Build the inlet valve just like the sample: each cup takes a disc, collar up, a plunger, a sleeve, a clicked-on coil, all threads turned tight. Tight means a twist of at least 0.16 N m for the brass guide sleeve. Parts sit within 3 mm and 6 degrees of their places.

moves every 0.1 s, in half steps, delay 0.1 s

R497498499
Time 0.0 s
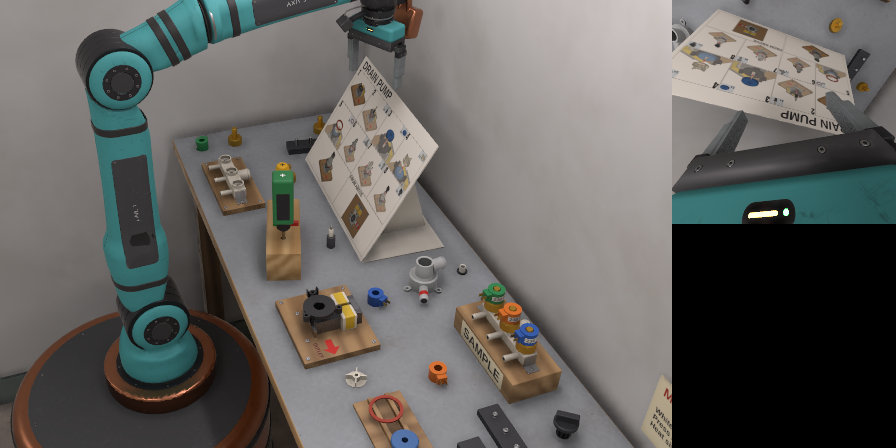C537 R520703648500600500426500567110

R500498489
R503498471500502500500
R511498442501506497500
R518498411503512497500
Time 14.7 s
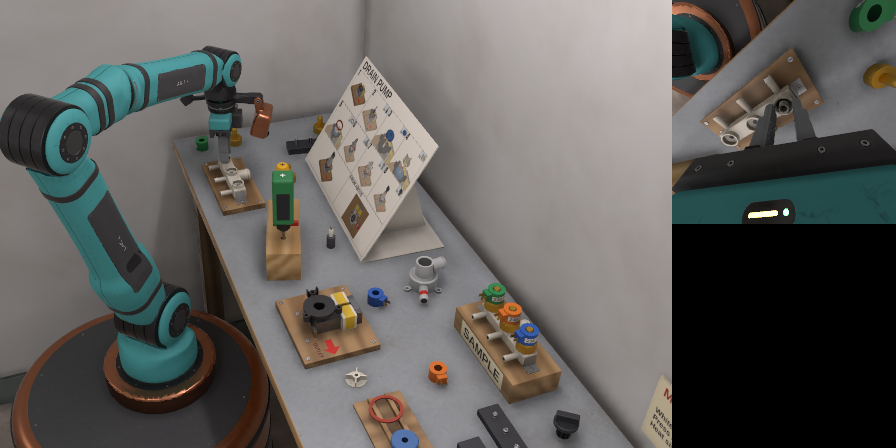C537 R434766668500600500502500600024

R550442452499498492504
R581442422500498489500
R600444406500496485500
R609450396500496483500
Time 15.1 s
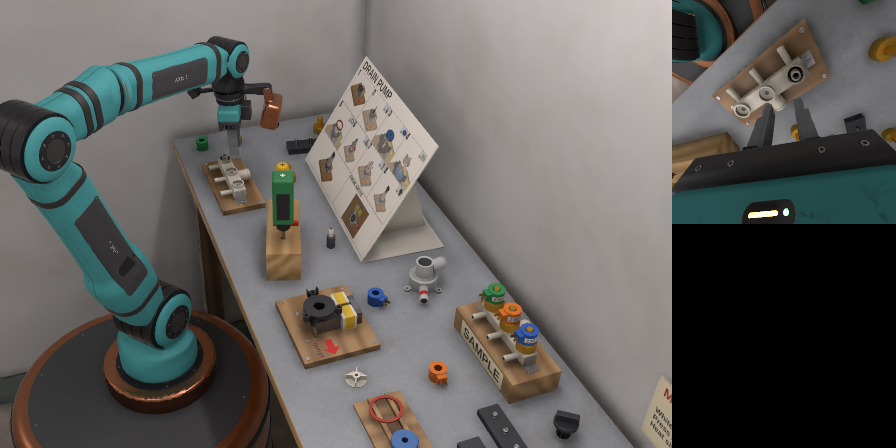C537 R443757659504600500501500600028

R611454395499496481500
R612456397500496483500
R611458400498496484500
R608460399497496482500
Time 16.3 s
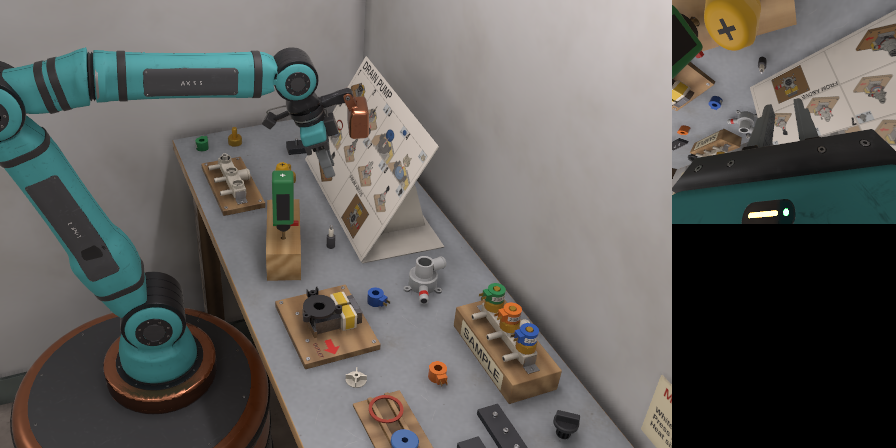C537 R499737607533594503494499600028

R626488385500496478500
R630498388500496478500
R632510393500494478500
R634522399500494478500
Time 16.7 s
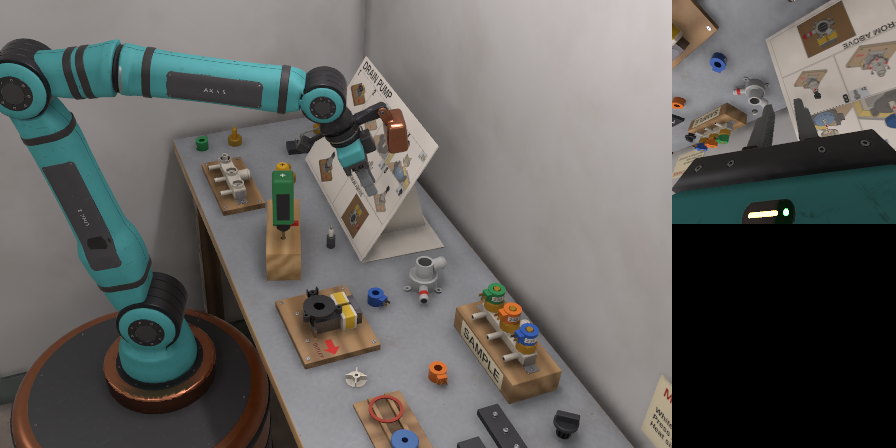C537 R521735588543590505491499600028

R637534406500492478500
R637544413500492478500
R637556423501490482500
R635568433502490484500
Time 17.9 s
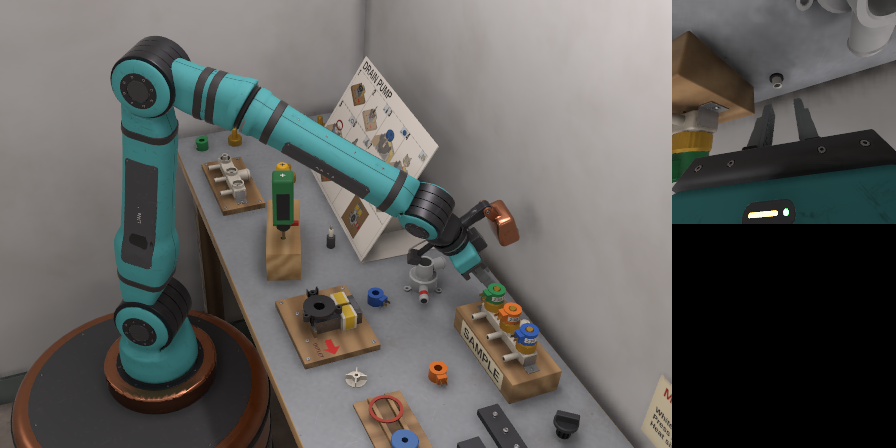C537 R576768559560579513479500598028

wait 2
R497498499
hold
R499508498
R501526497
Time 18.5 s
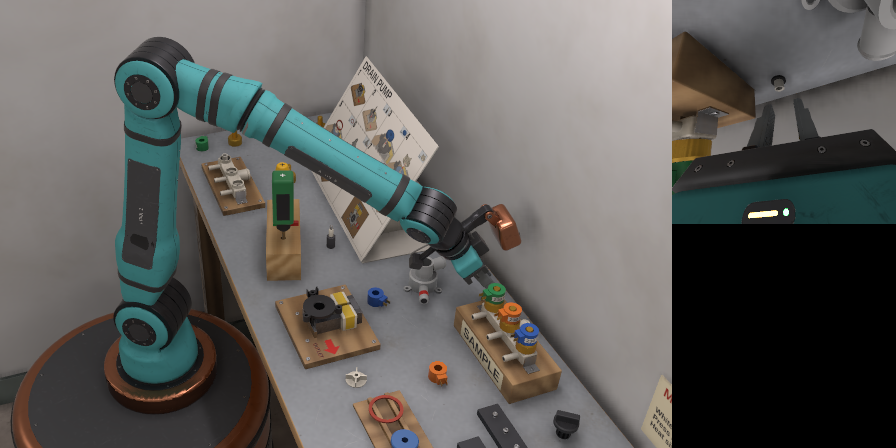C537 R577769559560579513479500598028

R503538497
R501538497
R497526499
hold
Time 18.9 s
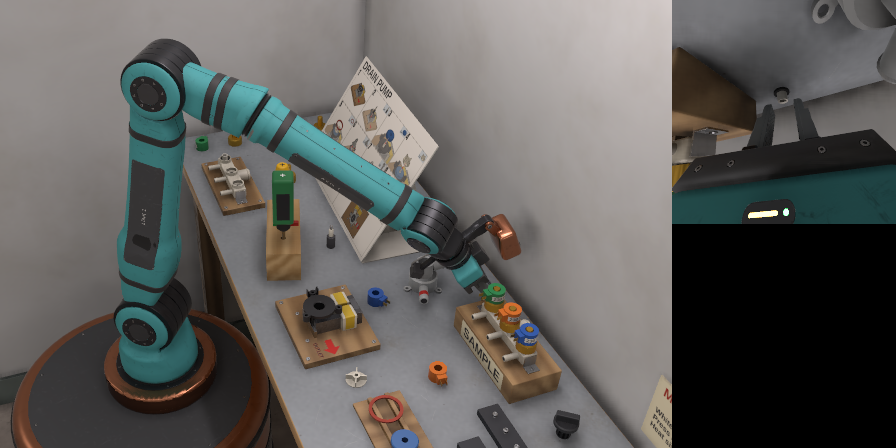C537 R578775558560579513479500598028

R498502501
hold
R498498501500500500472
hold
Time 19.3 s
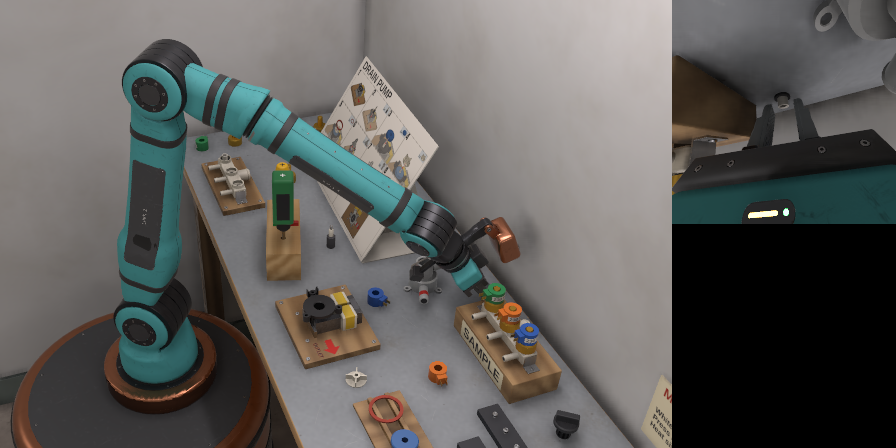C537 R578776559560579513479500598027

hold
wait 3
R498478501
R493456503
R474426510500496500500
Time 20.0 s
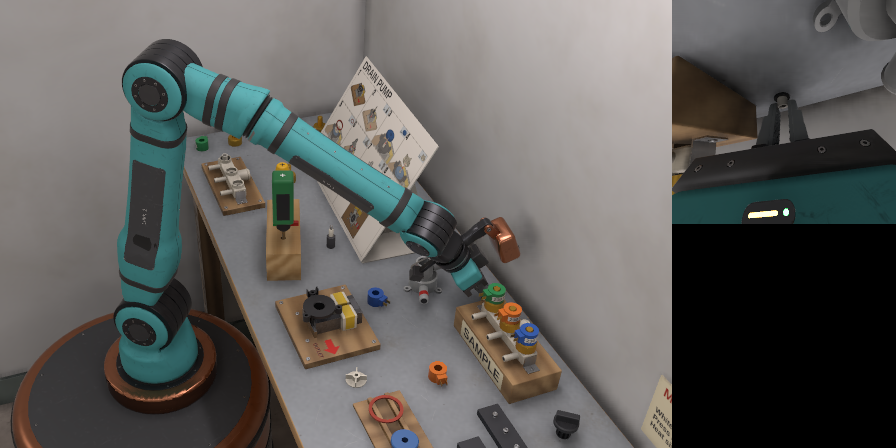C537 R578776559560579513479500598013

R452406521500494500500
R425394534500490500500
R406392544499488503500
R392394552500484504500
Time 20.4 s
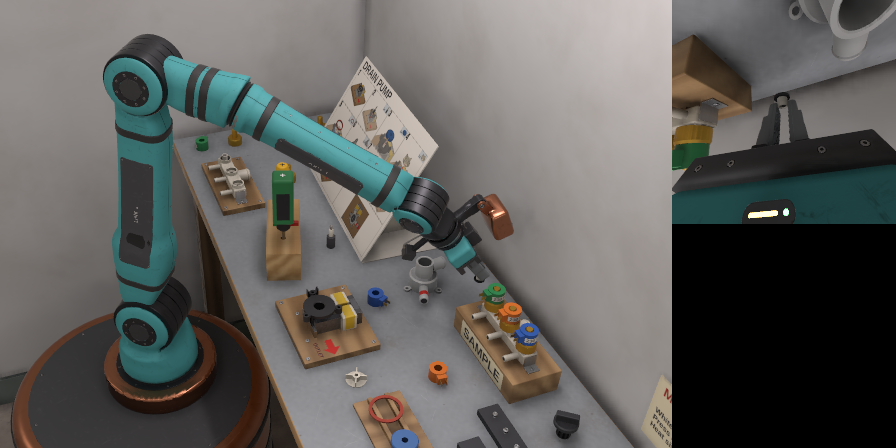C537 R571762562560579515476500597013

R385400557500482504500
R381408563500482504500
R376416567498480505500
R374424574498480505500
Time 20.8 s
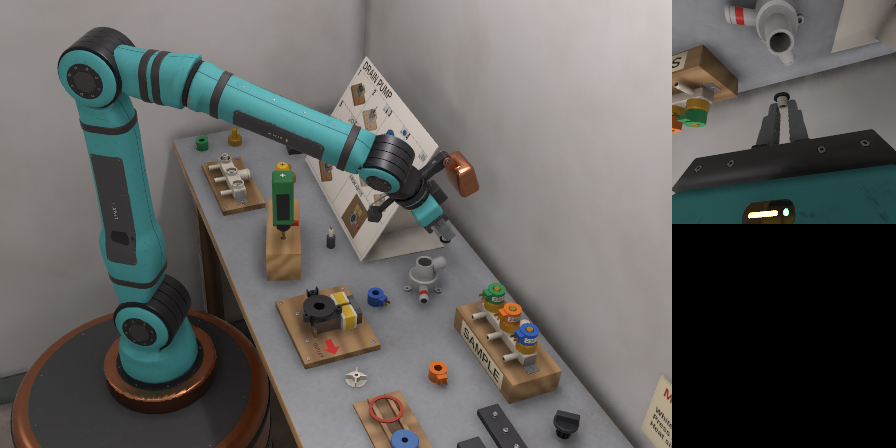C537 R553745571557580520467500594013

R372434579499480507500
R373444585500478506500
R370456591500478506500
R370466595500478504500
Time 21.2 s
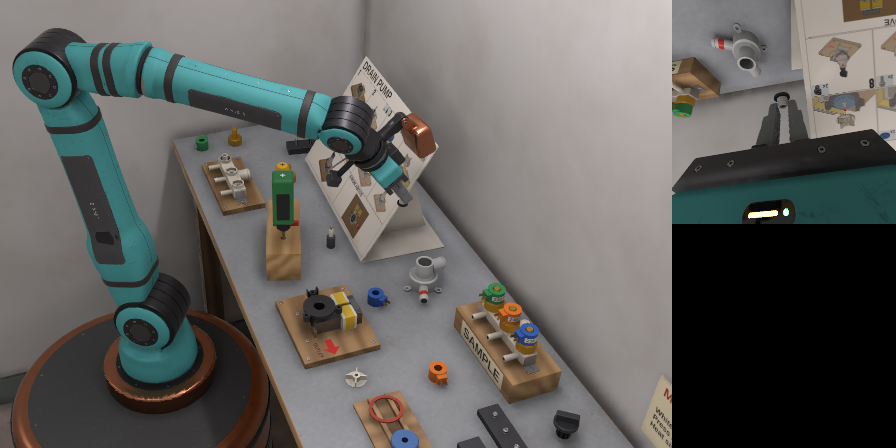C537 R531733584551582525456501590013

R370478600499478503500
R370490601499476503500
R372500601501476502500
R372510601501474502500
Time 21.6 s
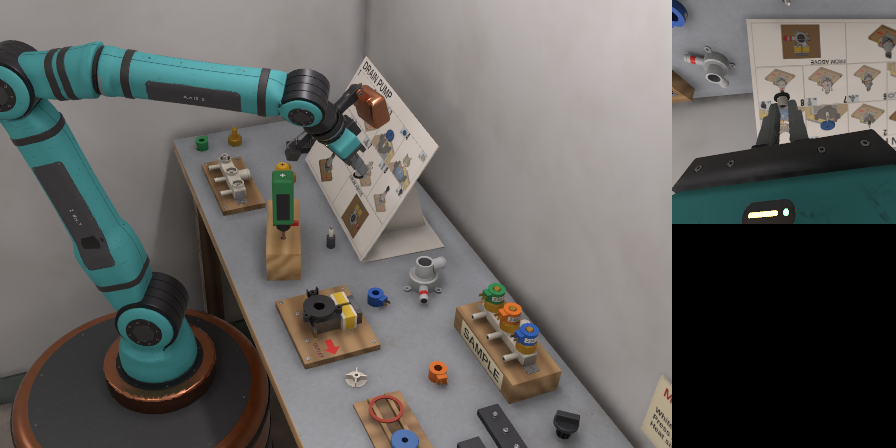C537 R510729601547583530445501584013

R372518601502474499500
R373528598504474499500
R375536595506474498500
R381544591506476498500
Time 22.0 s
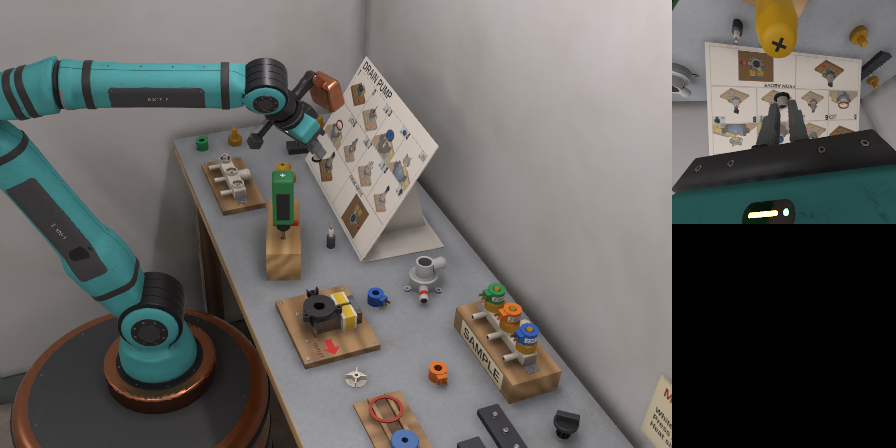C537 R488731618542583536434501575013

R390548585506476498500
R399550577506478498500
R406552572506480498500
R413552567506482498500
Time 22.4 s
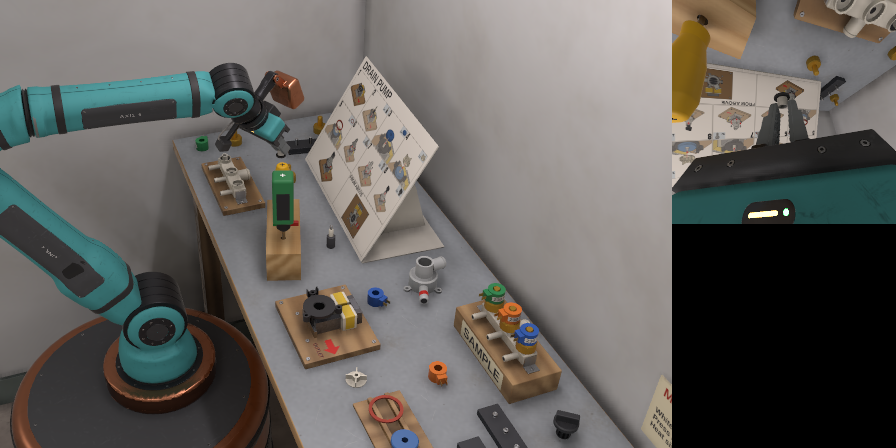C537 R469739633538582543424501565013

R419552562506484500500
R426550558506486500500
R430552556504488500500
R433550553504490499500
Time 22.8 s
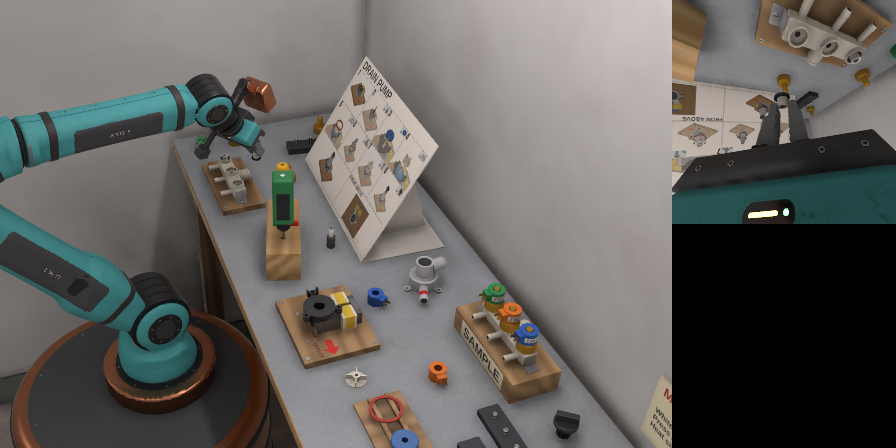C537 R455748644535580549418501558013

R437552551502492499500
R443548546503494501500
R453540538503496501500
R466530529
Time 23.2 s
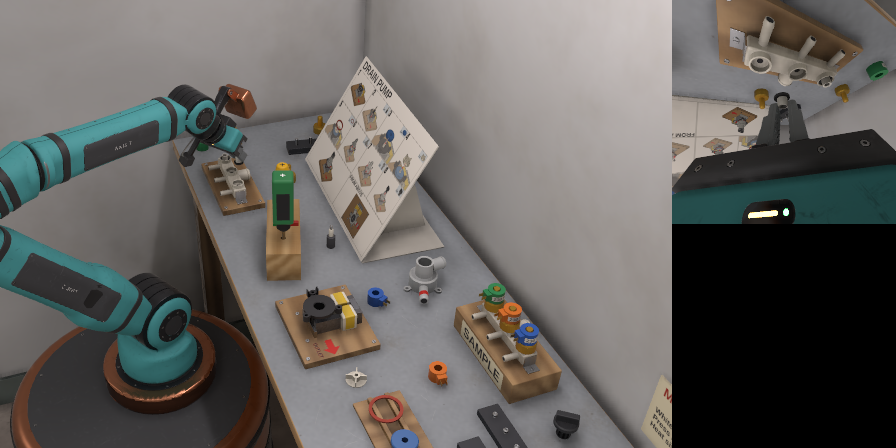C537 R444757652534579551416501554013

hold
hold
hold
hold
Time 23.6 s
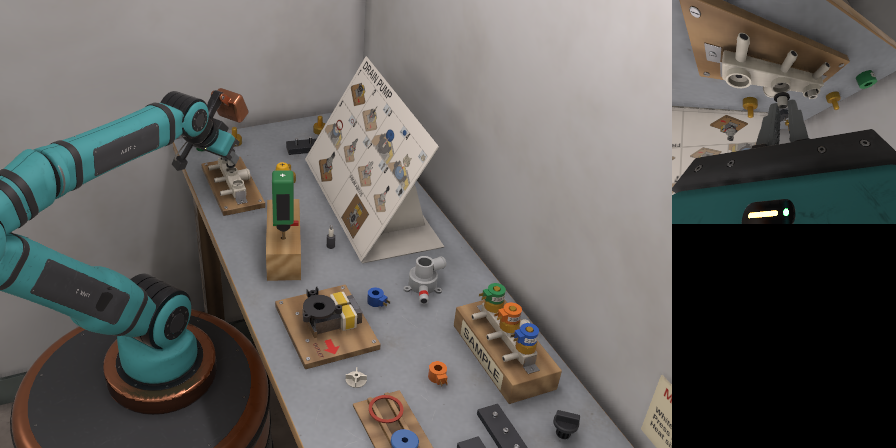C537 R440760655533579552415500553013

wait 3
R501502502
hold
hold
R501500502
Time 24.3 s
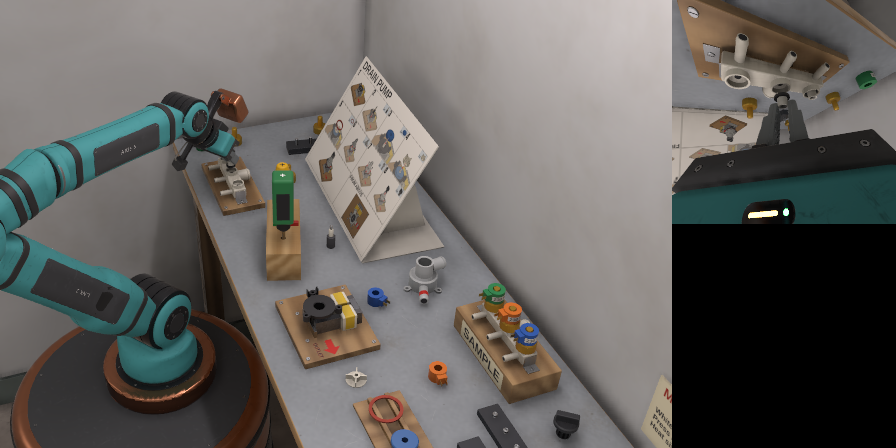C537 R440761656533579552415500553013

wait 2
R500506500
R500512500
R500518500
R501518502
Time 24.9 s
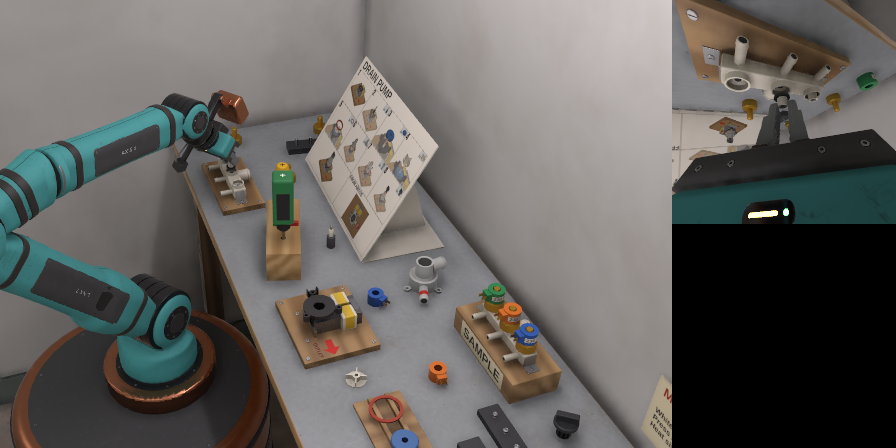C537 R440762656533579552415500553013

R501518502
R501516502
R500512500
hold
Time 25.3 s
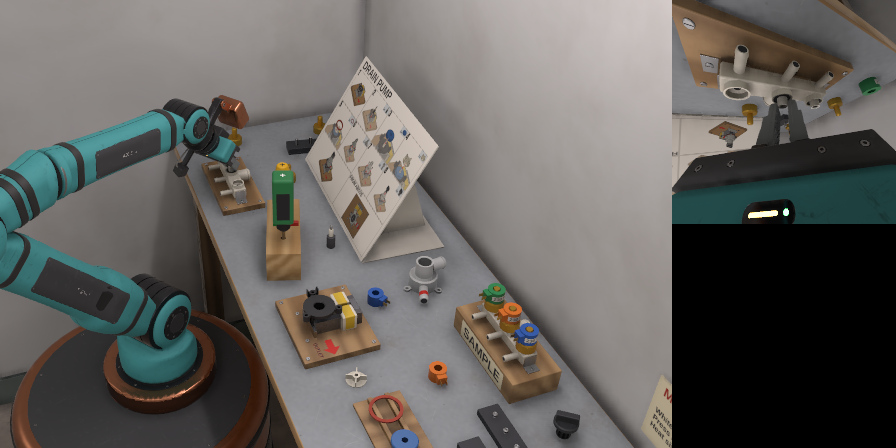C537 R440765656533579552415500553013

hold
hold
R500500500500500500511
hold
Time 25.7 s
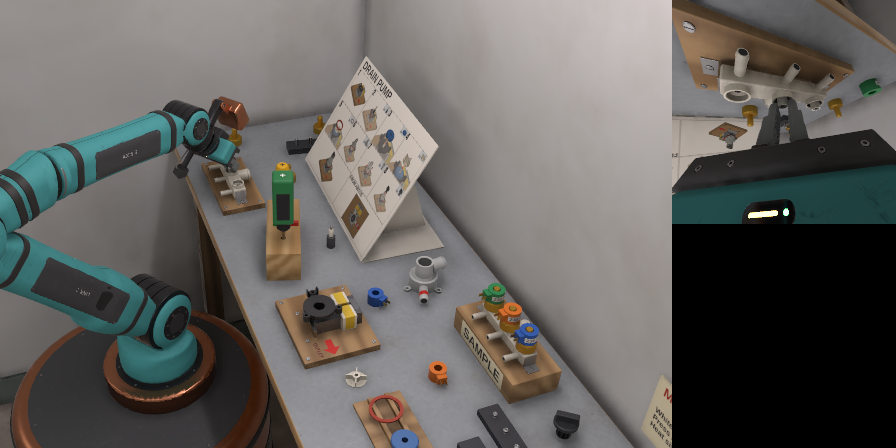C537 R440766656533579552415500553014

hold
hold
R501488502
R501472502
R509458516494492502500
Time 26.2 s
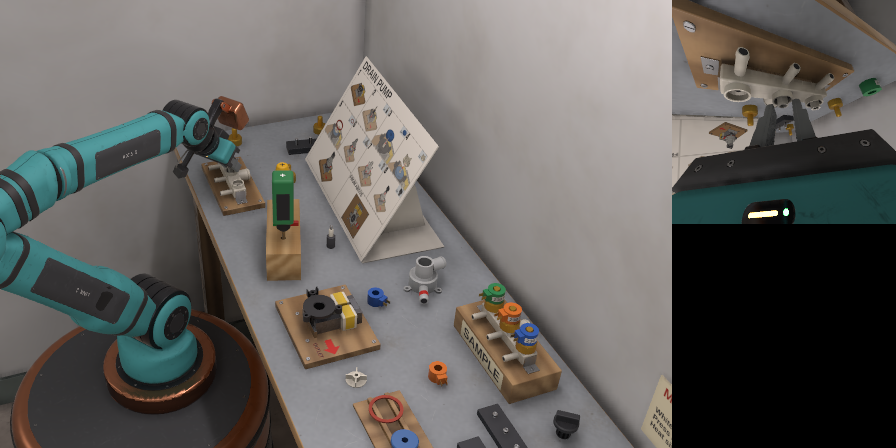C537 R440765656533579552415500553024

R523452536488478507500
R539456560478464511500
R554466575472452511500
R562474585466446512500
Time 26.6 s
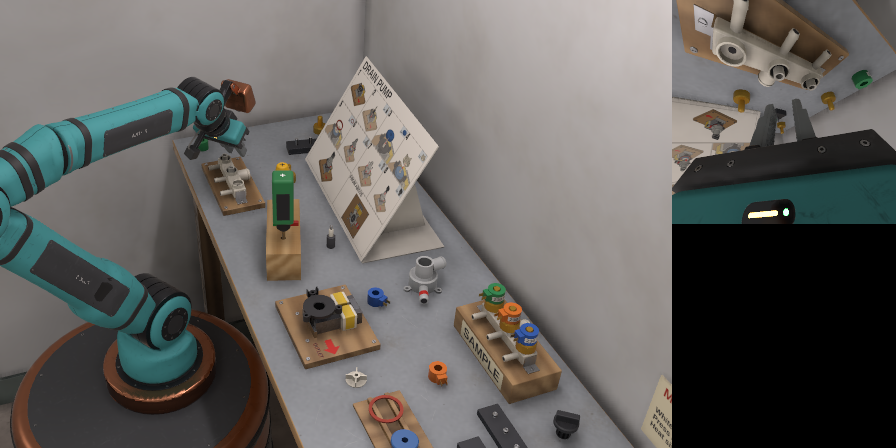C537 R444757662523584549409501541024

R569482587465444510500
R571486586462442509500
R577490585463440504500
R584492585461438500500
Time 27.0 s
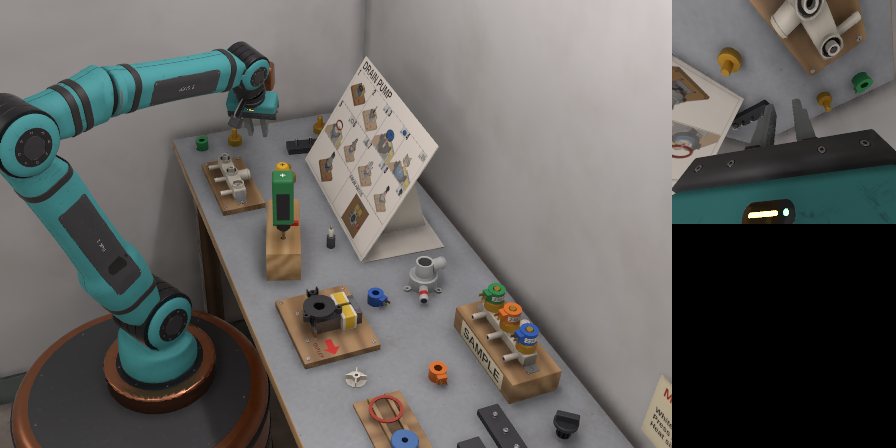C537 R455754676504594535400501508024

R591502587460436497500
R598514588458434493500
R597530582464440491500
R587546566472452490500
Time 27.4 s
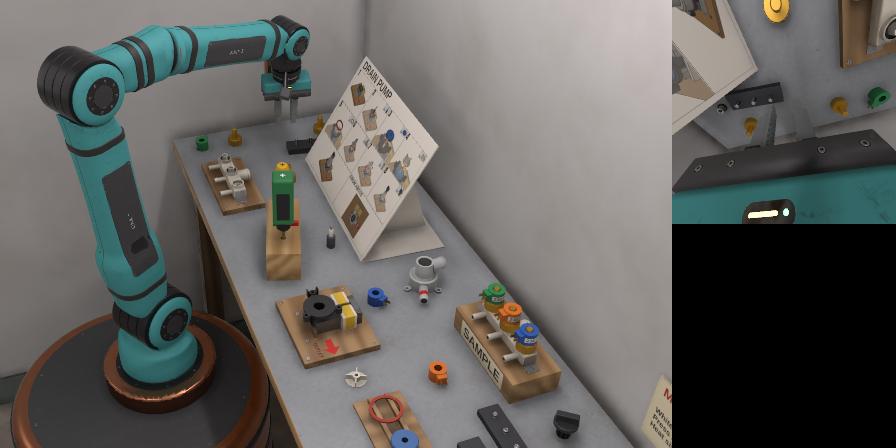C537 R471755692497599511405500470024

R568552546482468492500
R548550528
R530536516497494497500
R514520507
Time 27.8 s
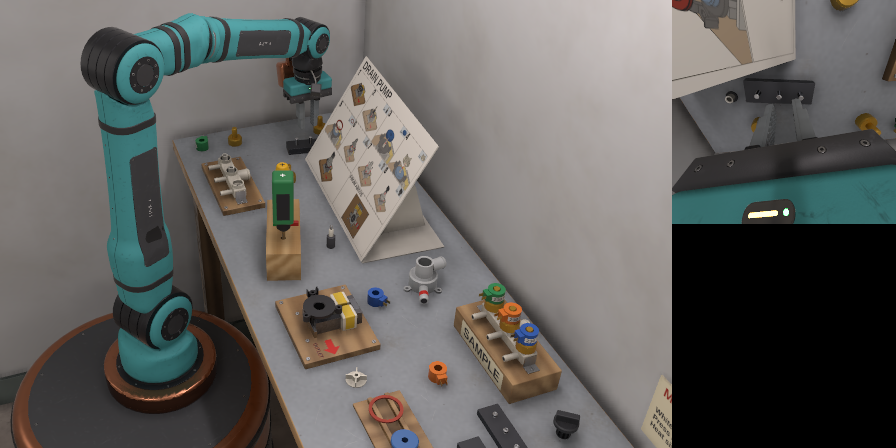C537 R483764700499600500412499453024

R505506502
hold
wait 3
R497496497
R496496495
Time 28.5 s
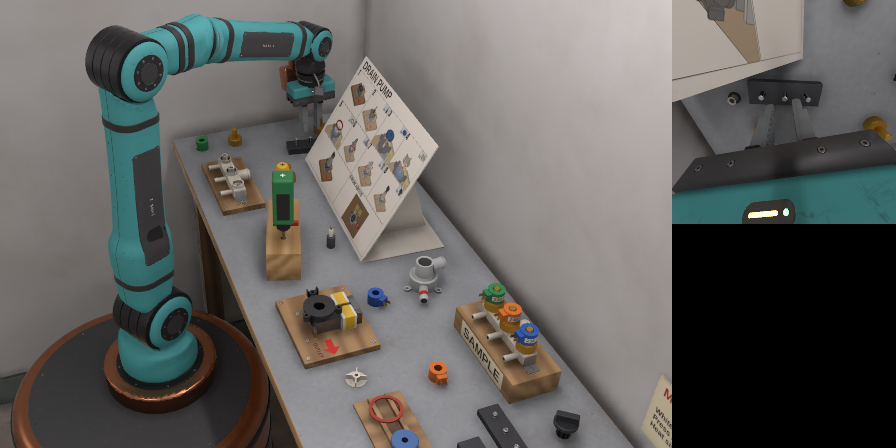C537 R484766700500600500412500453024

hold
hold
hold
R501516497
